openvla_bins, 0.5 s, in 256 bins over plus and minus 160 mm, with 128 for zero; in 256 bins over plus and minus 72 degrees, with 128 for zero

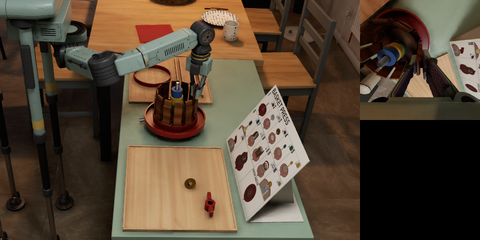R 61 -105 1843, -7 80 59, 91 30 -30, 11. Base. Camera 1187, 7 -80 -59

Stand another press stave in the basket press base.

126 149 143 128 128 128 0 128 128 128
